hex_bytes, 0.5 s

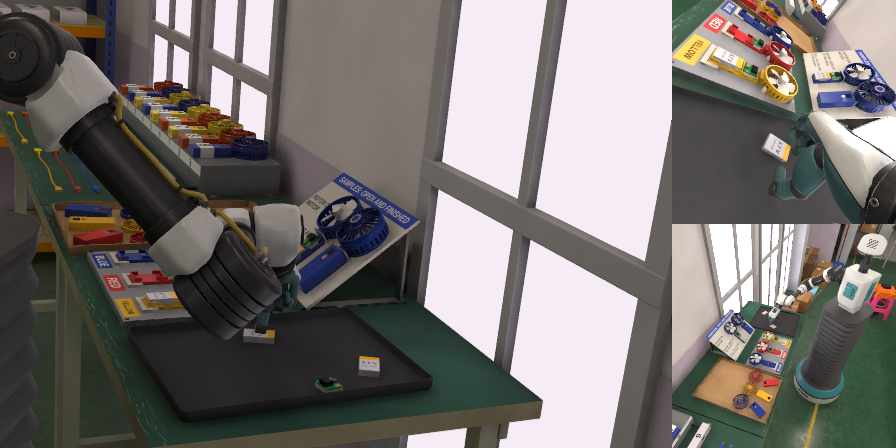R -65 611 1471, 0 100 0, -3 0 100, 26, tips 16 18 106, 16 76 107, 7 43 74, -10 40 66, -21 40 59. Base. Camera 645, 3 28 96, 100 -9 0

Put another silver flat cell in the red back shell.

80C8D382C800800800B9A800800800800800800800800800800800800800800800800800800
